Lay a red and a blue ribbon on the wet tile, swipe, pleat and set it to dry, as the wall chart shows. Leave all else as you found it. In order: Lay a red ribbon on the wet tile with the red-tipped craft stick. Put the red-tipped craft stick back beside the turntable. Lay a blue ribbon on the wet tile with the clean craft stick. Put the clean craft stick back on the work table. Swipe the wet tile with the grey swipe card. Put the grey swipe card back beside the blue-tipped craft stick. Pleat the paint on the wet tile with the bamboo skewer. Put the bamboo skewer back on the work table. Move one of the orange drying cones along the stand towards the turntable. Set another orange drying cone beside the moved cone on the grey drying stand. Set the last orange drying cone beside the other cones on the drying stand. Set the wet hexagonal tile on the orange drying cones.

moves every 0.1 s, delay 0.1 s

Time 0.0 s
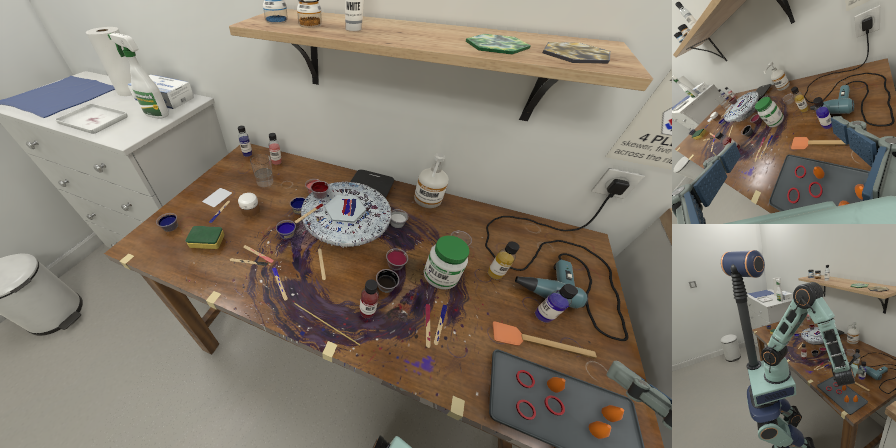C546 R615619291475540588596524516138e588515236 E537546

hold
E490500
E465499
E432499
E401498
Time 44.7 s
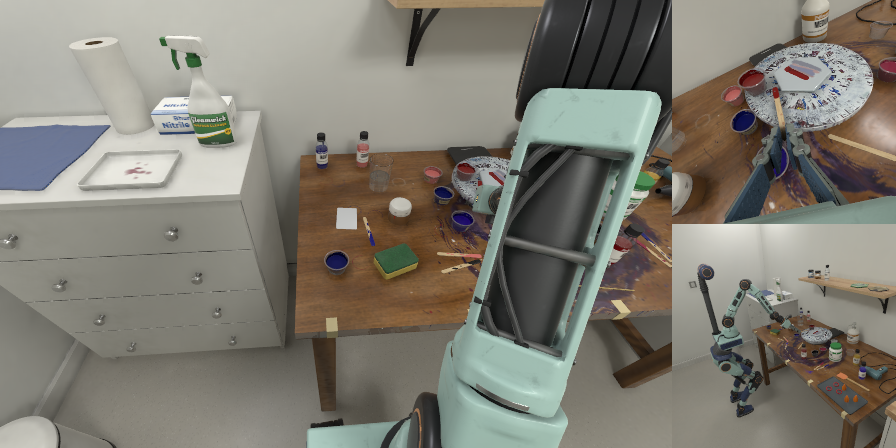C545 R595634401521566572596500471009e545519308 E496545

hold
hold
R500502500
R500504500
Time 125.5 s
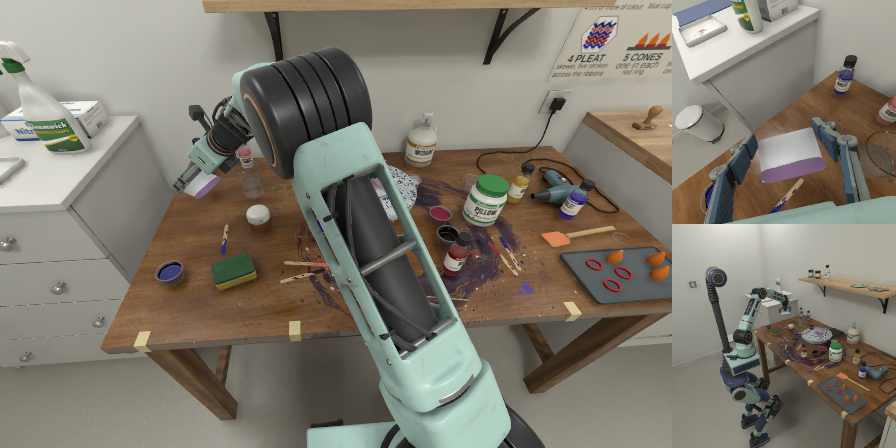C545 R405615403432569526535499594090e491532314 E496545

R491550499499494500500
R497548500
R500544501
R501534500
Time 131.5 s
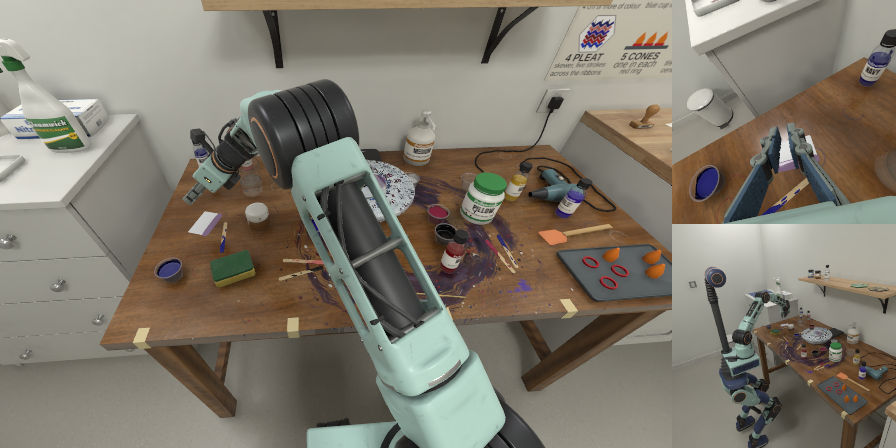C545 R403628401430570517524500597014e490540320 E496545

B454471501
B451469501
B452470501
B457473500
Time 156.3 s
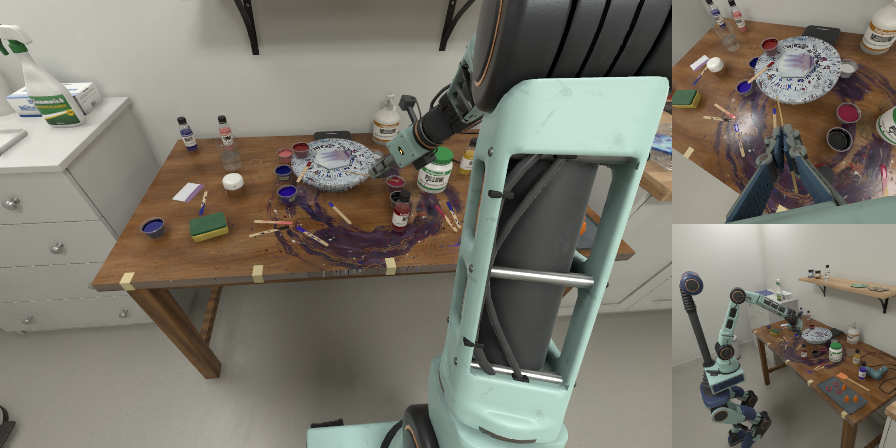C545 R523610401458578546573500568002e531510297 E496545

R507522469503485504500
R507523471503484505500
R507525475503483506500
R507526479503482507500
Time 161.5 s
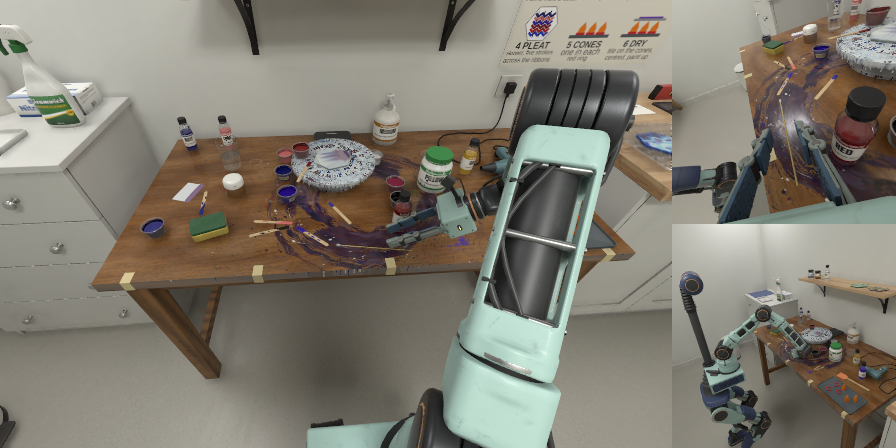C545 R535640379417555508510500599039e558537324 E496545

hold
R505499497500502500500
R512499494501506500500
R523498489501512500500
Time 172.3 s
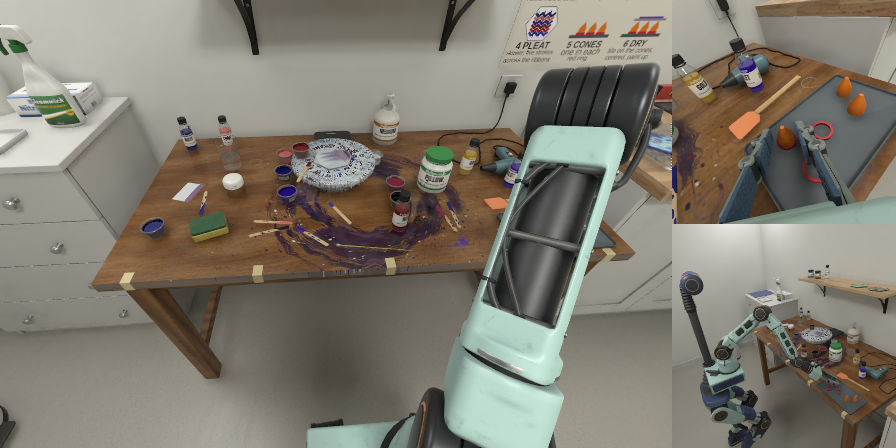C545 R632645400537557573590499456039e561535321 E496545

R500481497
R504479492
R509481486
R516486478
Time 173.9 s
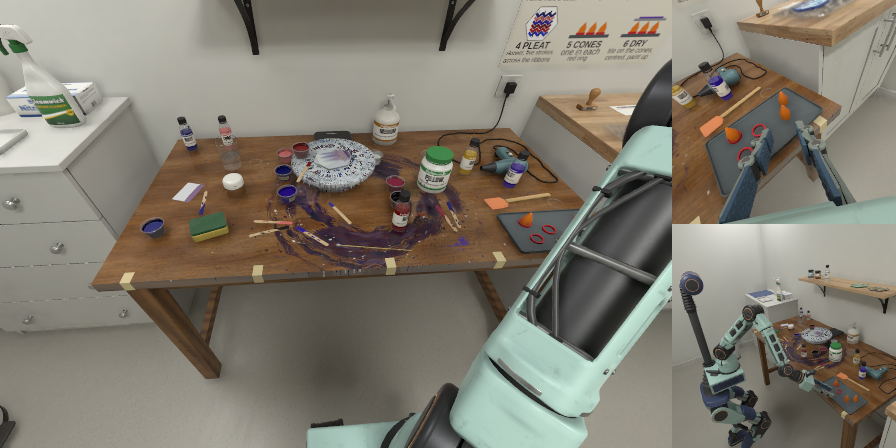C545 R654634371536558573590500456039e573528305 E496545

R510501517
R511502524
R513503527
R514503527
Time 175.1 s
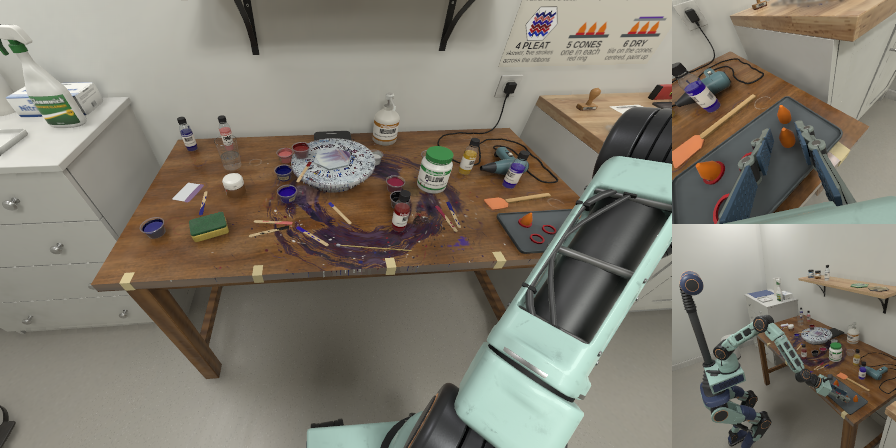C545 R664645391536558573590500456039e581543315 E496545

hold
hold
hold
R500500500500499500484
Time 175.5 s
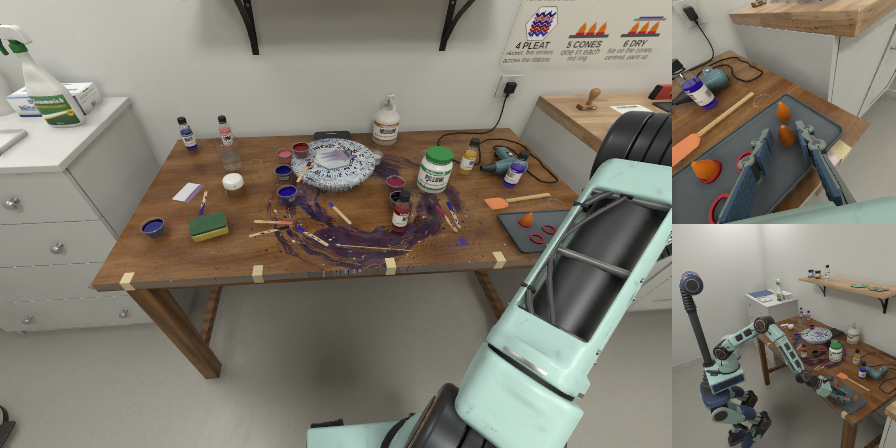C545 R664646391536558573590500456039e581544315 E496545

hold
hold
hold
R500500500
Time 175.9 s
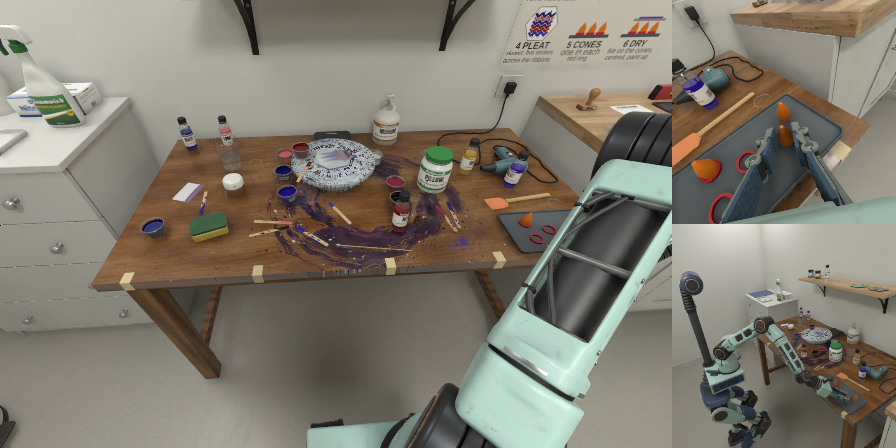C545 R664646391536558574590500456025e582544315 E496545

hold
R500500500500500500497
hold
hold
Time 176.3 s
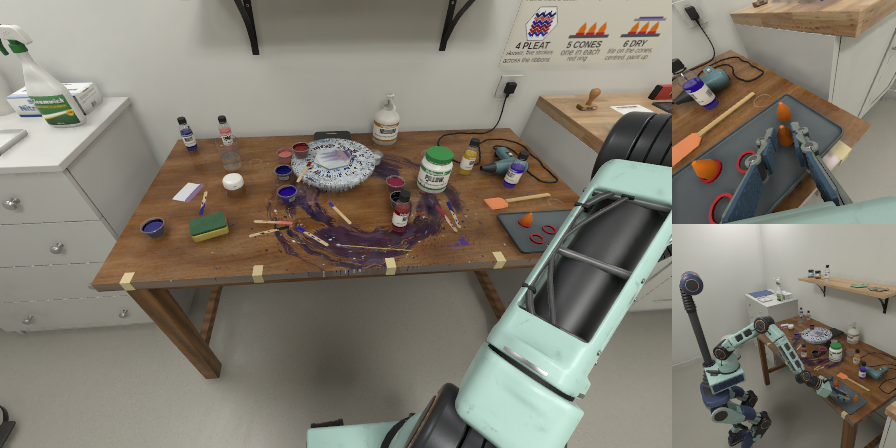C545 R664646391536558574590500456025e582544315 E496545

hold
hold
R500494500
R500488499
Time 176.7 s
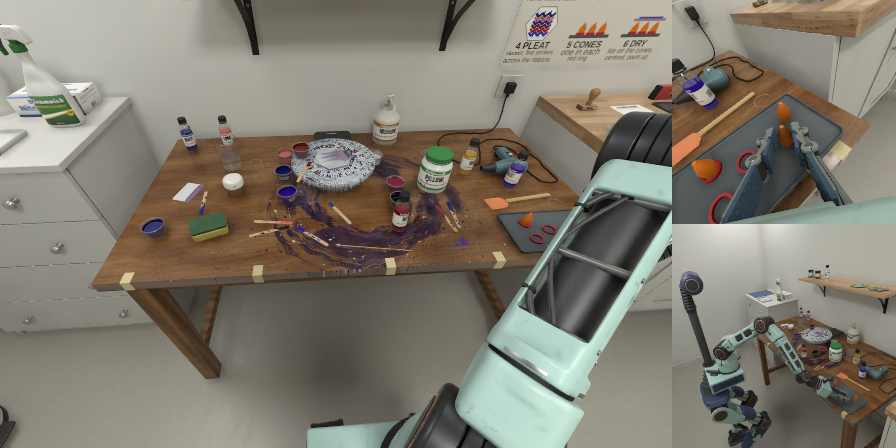C545 R664646391536558574590500456024e582544315 E496545

R500479499
R498473499
R490474494
R481481488
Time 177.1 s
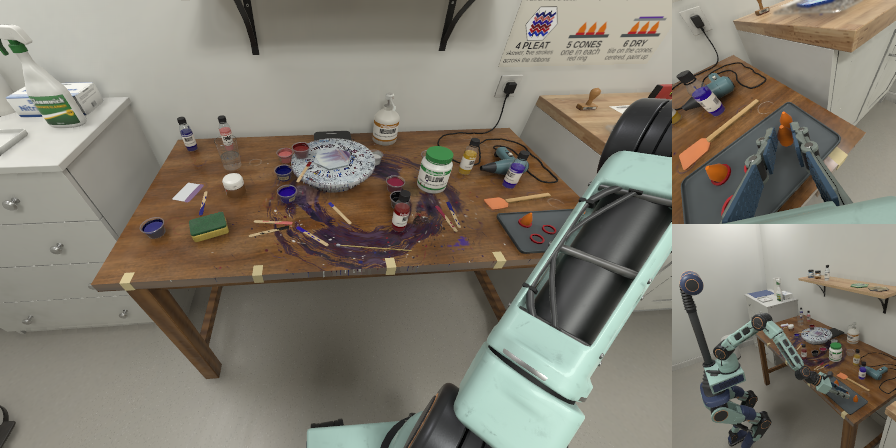C545 R664637390536557574590500456024e579539312 E496545

R470491482
R460499477500501500500
R457503475
R459503477
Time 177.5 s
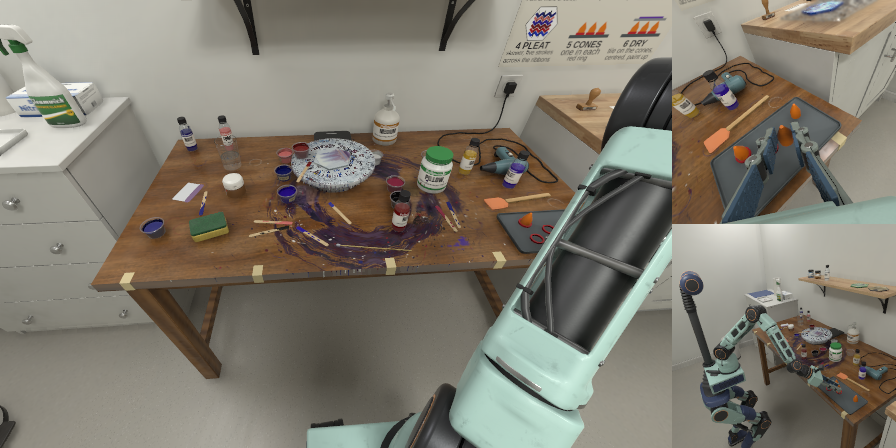C545 R651633383536557573590500456025e570528308 E496545

R470503482500500500500
R480502489
R491502495
R497501498
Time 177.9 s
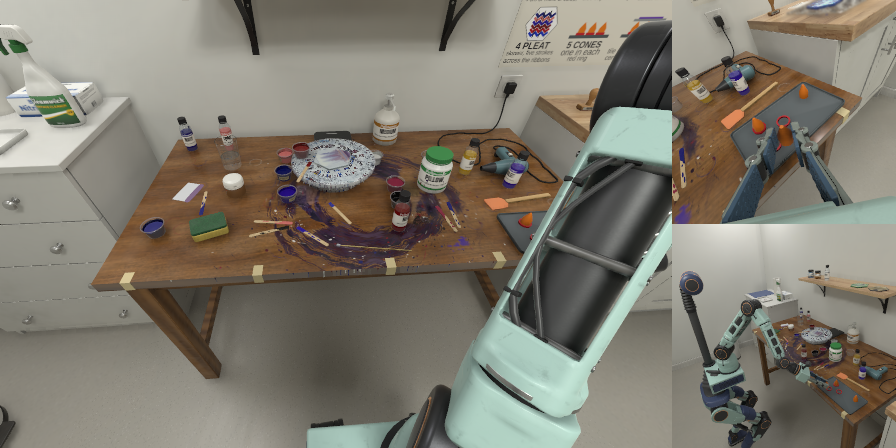C545 R638633375537557573589500455024e563523306 E496545

hold
hold
R502500505e504501499
R505501510
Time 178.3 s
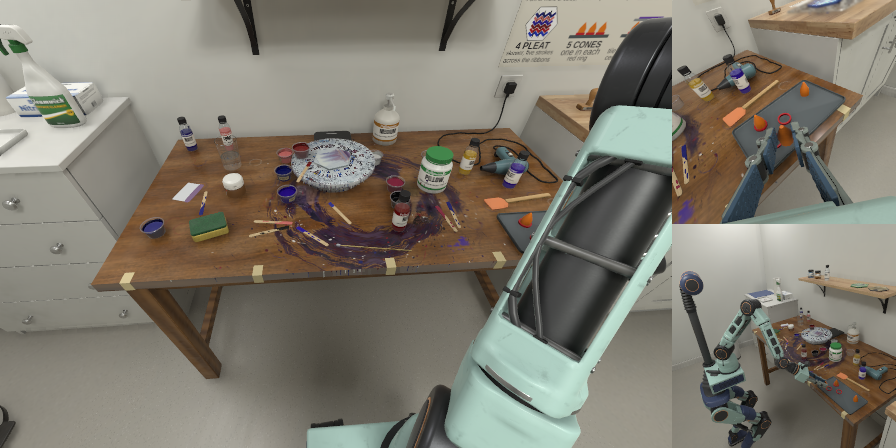C545 R637634374537557573589500455024e563522305 E496545

R509501517
R511502524
R513502527
R513503527
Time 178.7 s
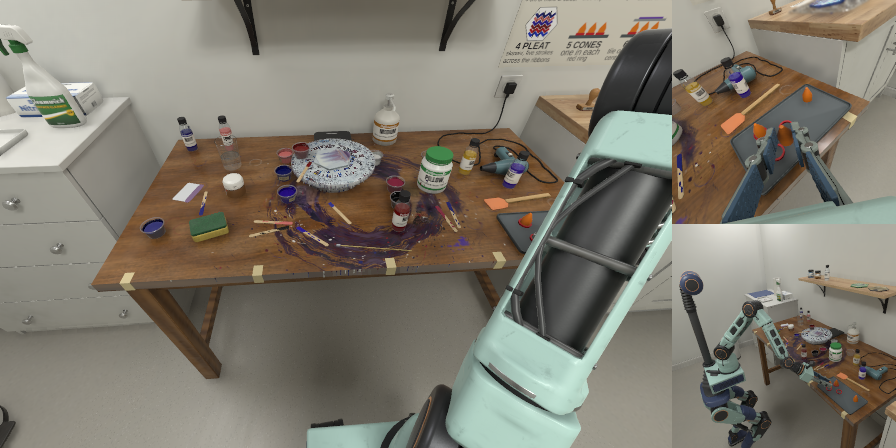C545 R640634381536557573590500456024e565525308 E496545

R511506523
R508511518
R505515510
R502518505
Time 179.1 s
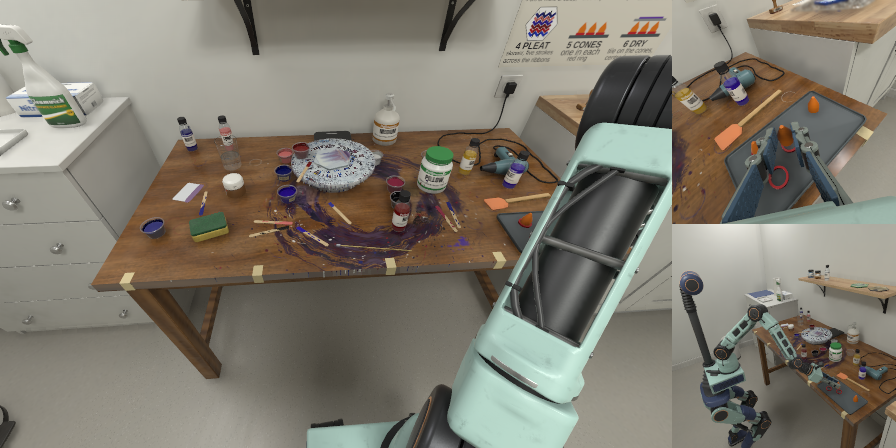C545 R645637392536558573590500455024e568531313 E496545

R502515502
R501511501
R500508500
R500506500
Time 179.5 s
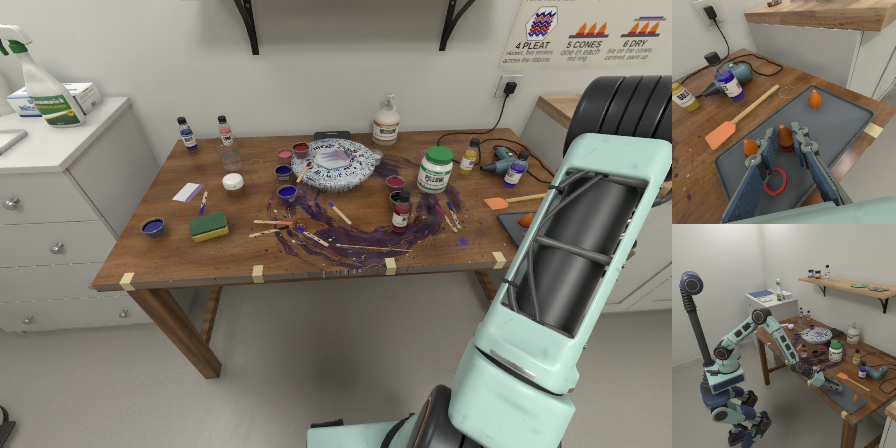C545 R646644393537557573589500455024e570536317 E496545

R500503500
R500502500
hold
R500501500
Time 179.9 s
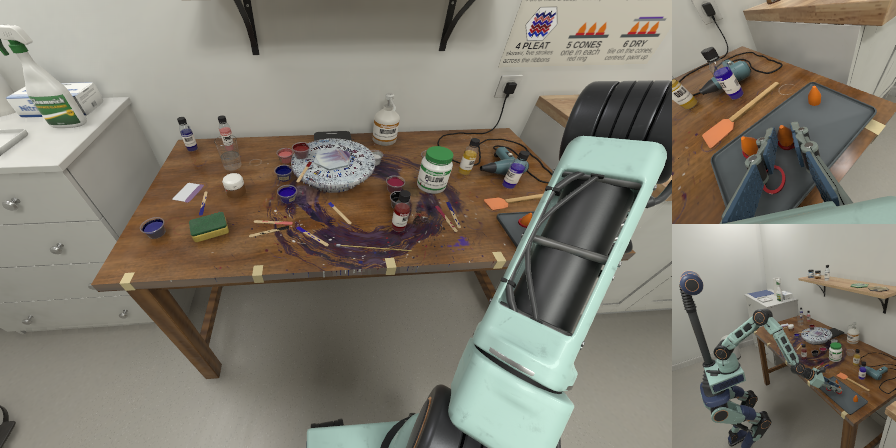C545 R646646393537557573589500455024e570537318 E496545

hold
hold
R500500500500500500514
hold
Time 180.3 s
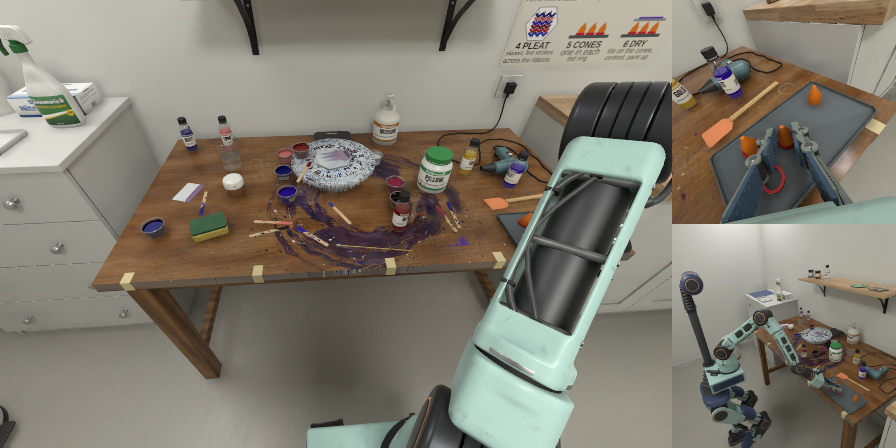C545 R646646393537557573589500455024e570538318 E496545

hold
hold
R500499500
R500495500
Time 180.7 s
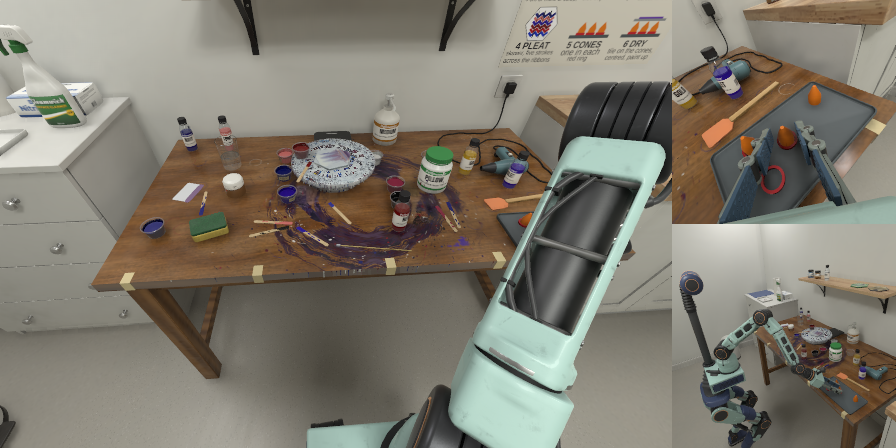C545 R646646393537557573589500455039e570538318 E496545

R499491499
R500484497
R502478495
R510478491
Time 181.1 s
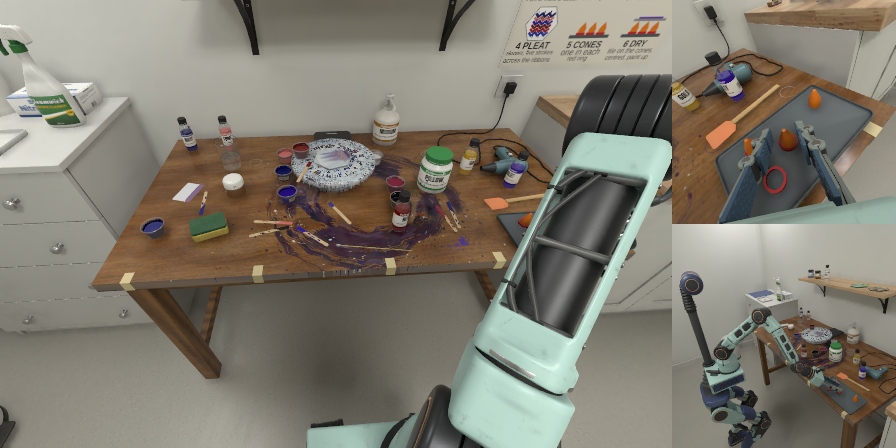C545 R646642393537557573589500455039e569535316 E496545

R517482486
R524488482500499500500
R526494480
R522499484e516503490
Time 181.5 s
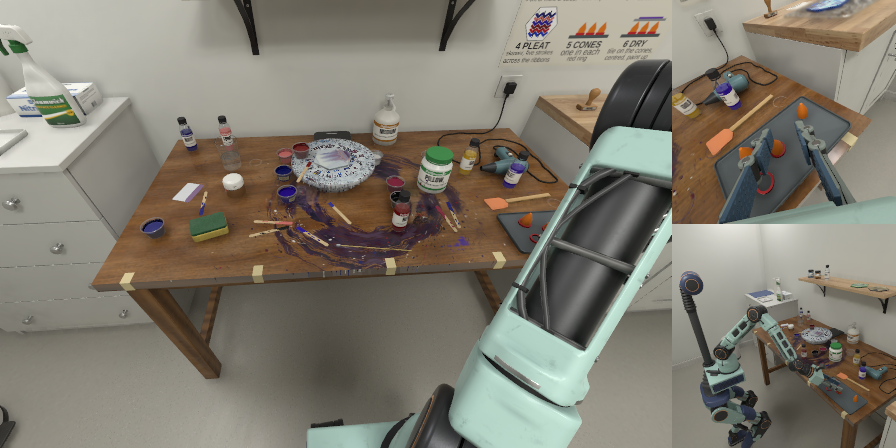C545 R653634387537557573590500456039e572531310 E496545

R515500489e512503493
R507500495
hold
hold
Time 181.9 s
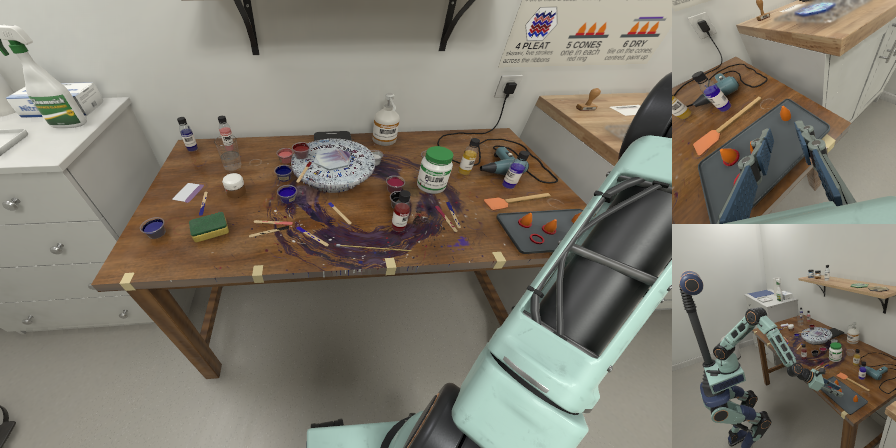C545 R660633382536557574590500456039e576532307 E496545

hold
R502501504
R505501510
R509503518
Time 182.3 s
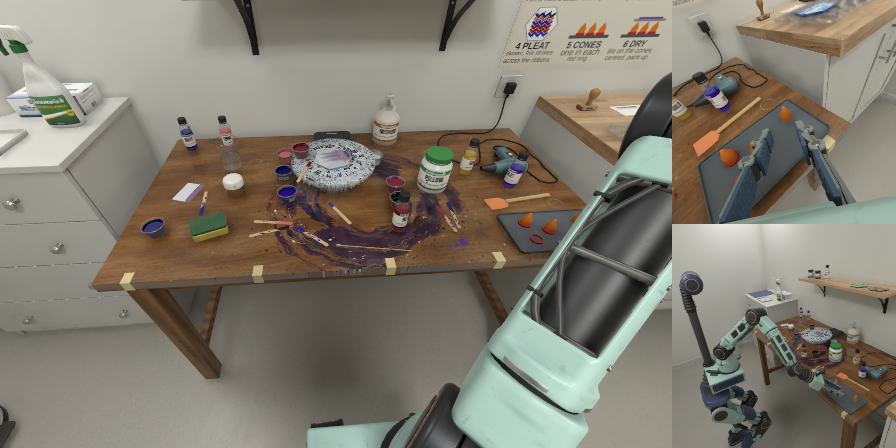C545 R660633383536557574590500456039e577532307 E496545

R513503523
R515504526
R514504526
R512507524
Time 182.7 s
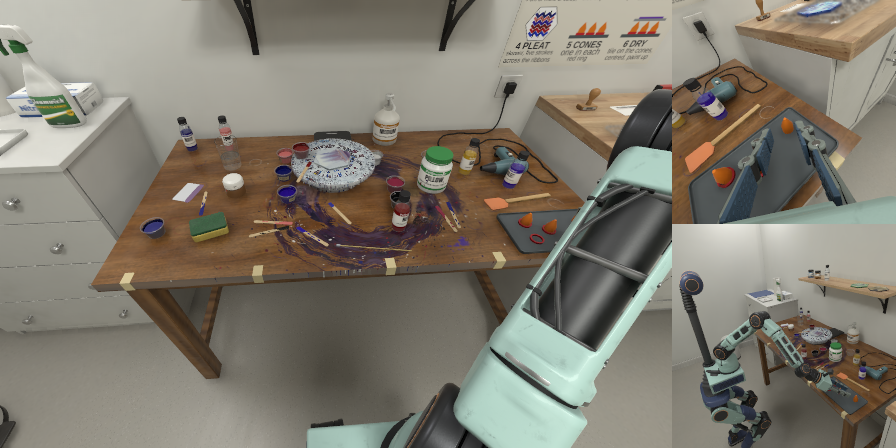C545 R665635392536557574590500456039e580538311 E496545

R510511520
R507516513
R504518507
R502516504
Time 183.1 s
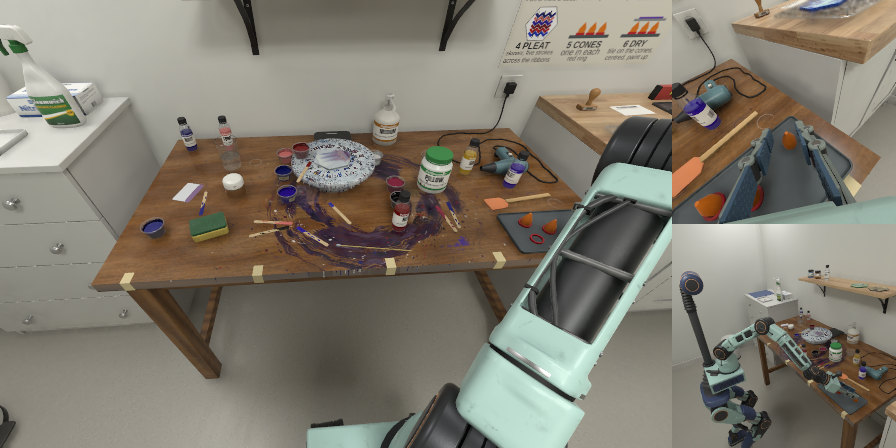C545 R670640401536558573590500456039e583547315 E496545

R501513502
R500508501
R500505500
hold
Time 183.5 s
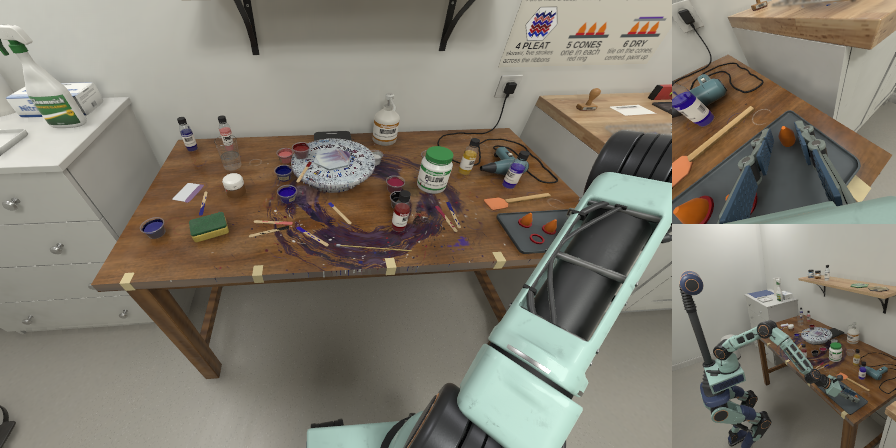C545 R670646402536557574590500456039e585551317 E496545

hold
hold
R500500500500500501484
hold
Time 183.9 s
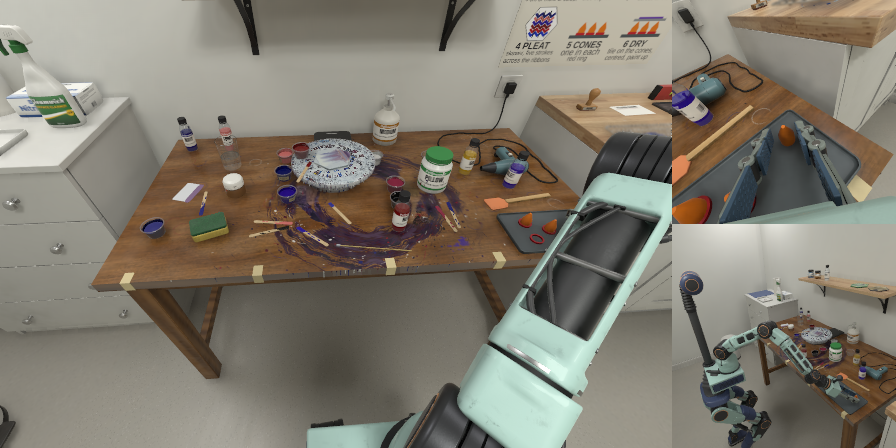C545 R670646402536557574590500456039e585551317 E496545

hold
hold
hold
hold
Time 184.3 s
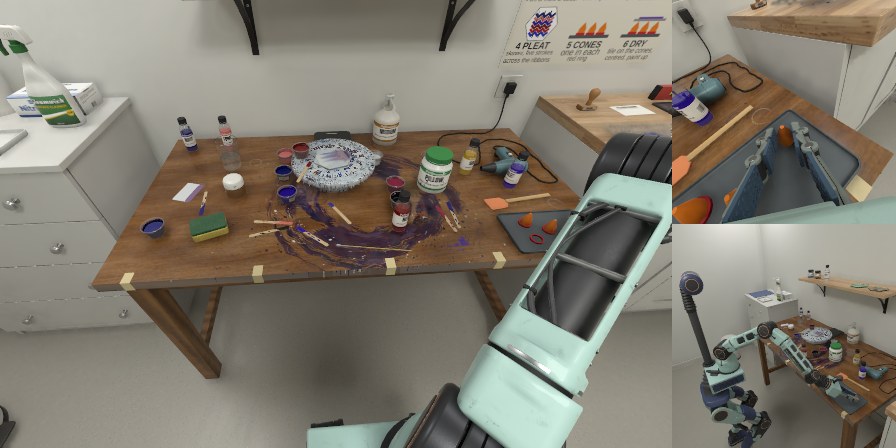C545 R670646402536558574590501456025e585551317 E496545

R500495500500500500497
R500489500
R500481500
R499476499500500499500
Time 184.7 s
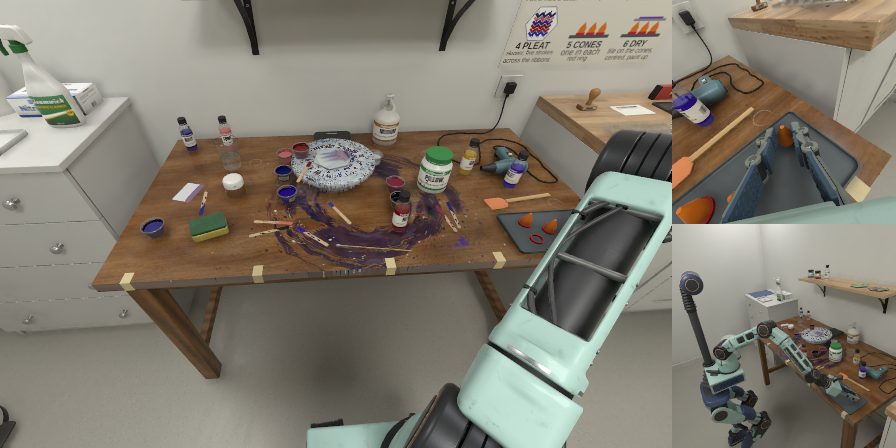C545 R670644402536557574590500456025e584550317 E496545

R494475495
R487479490
R477488483
R469495476
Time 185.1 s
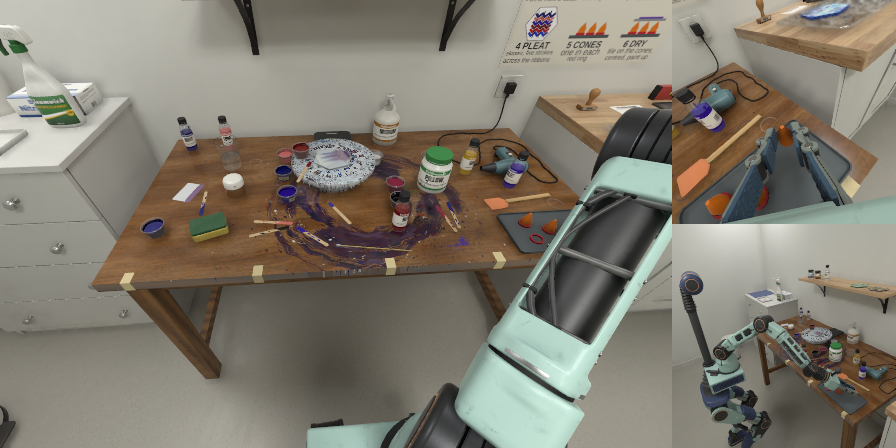C545 R667634399536557574590500456025e580542314 E496545

R465499472
R463501470
R462503471
R461503470
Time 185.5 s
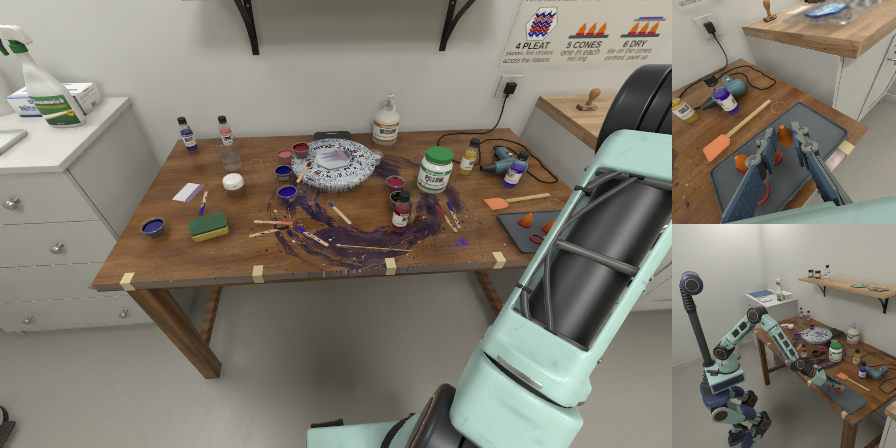C545 R653632388537557574590499456025e571530310 E496545

R461502471
R462502471
R464503472500500501500e485485485
R467502475e488487486
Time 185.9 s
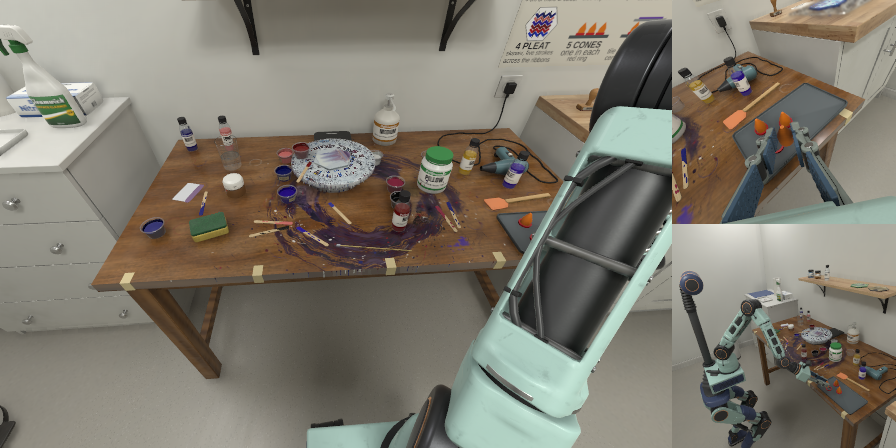C545 R635633374537557574590499456025e562522305 E496545

R475502481
R484501488
R493502495
R498500499
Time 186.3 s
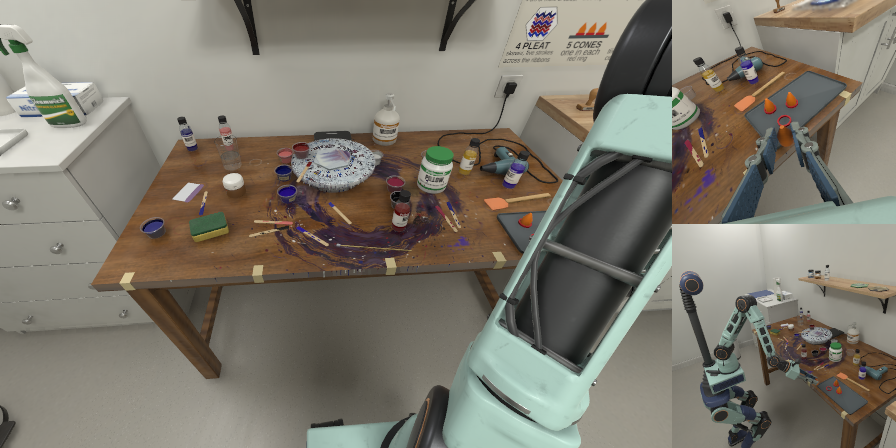C545 R624634366537557574590500455025e557517301 E496545

hold
hold
R502500504
R505501510
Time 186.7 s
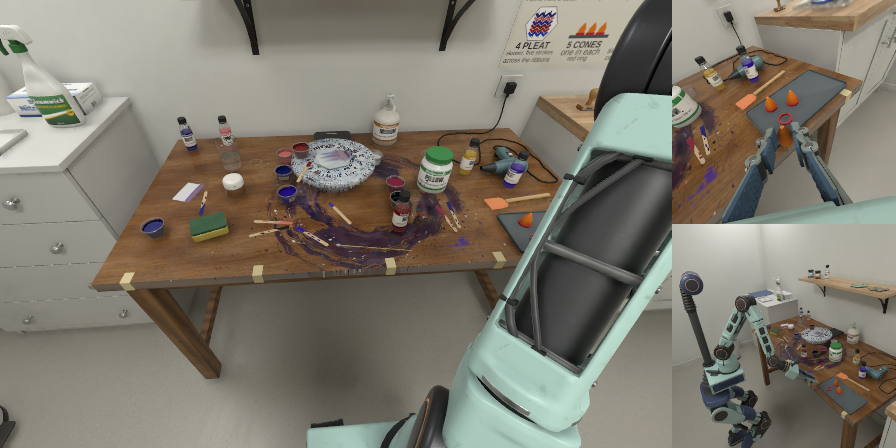C545 R624634365536557574590500456025e557517300 E496545

R509502518
R512502523
R514502526
R513503526
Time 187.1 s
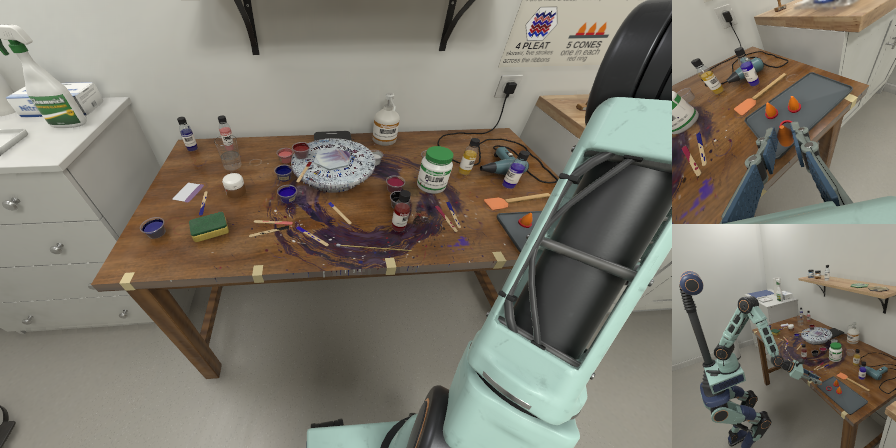C545 R627634373536557574590500456025e559520304 E496545

R511507523
R508511517
R505515510
R503517505
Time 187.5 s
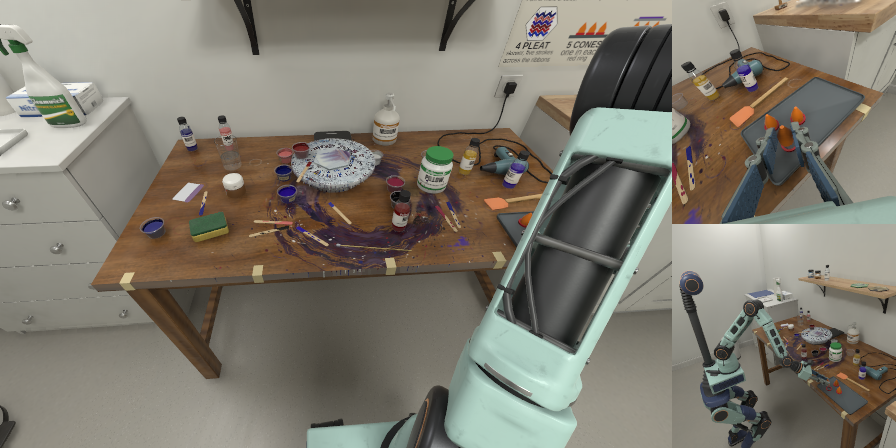C545 R632638382536557574590500456025e562525310 E496545

R501516502
R501511501
R500507500
R500506500
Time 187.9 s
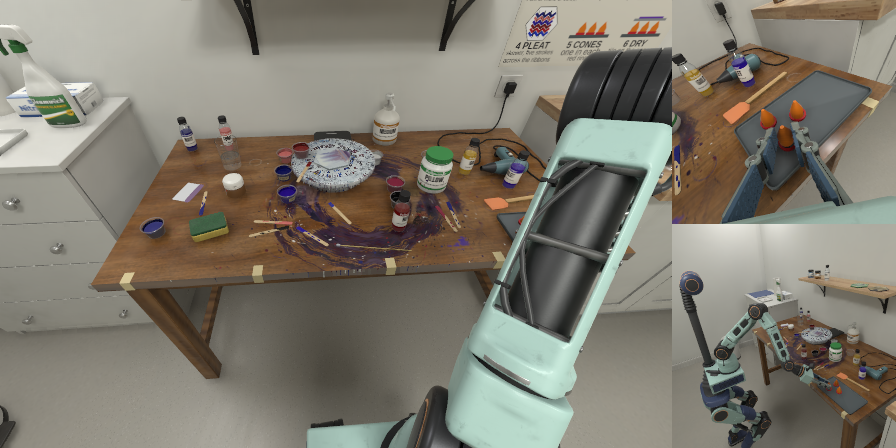C545 R633644384536557574590500456025e564530315 E496545

R500504500
R500503500
hold
hold
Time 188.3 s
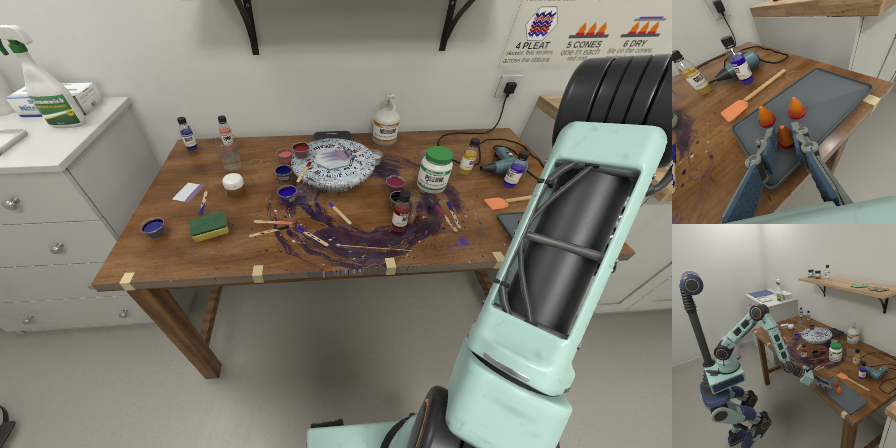C545 R633646384536557574590500456025e564532316 E496545

hold
R500500500500500500514
hold
hold
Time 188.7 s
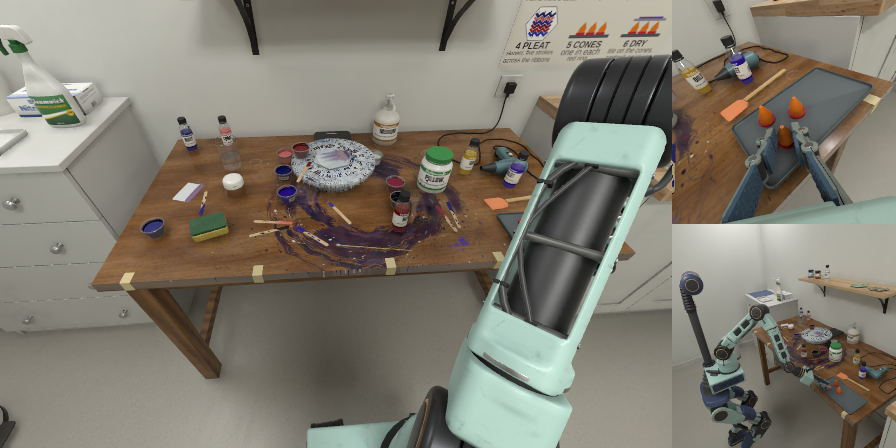C545 R633646384536557574590500456025e564532316 E496545

hold
hold
hold
hold
